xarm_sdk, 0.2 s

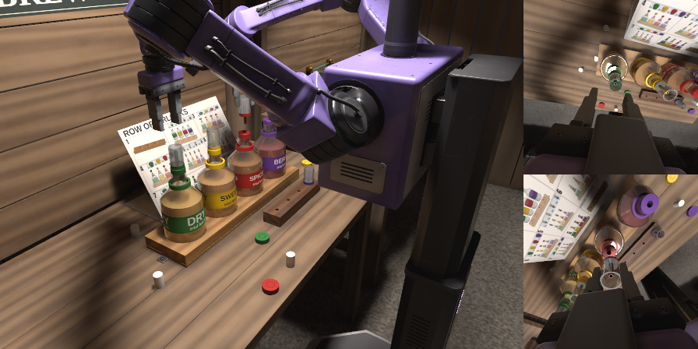R 499 -73 333, -1 0 -100, -63 -77 1, 34. L 499 220 358, 0 0 -100, 2 -100 0, 47. Base. Camera -190 795 671, 52 -72 -46, -81 -58 -1
right.set_servo_cartesian([499.1, -73.5, 332.7, 179.6, 0.3, -39.3])
right.set_gripper_position(303)
left.set_servo_cartesian([499.0, 219.7, 358.0, 180.0, -0.1, 1.4])
left.set_gripper_position(424)
base.move(0.0, 0.0, 0.0)

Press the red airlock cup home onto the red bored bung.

right.set_servo_cartesian([502.9, -72.3, 323.3, 180.0, 0.1, -39.4])
right.set_gripper_position(0)
left.set_servo_cartesian([498.4, 219.2, 358.6, 180.0, -0.1, 1.4])
left.set_gripper_position(429)
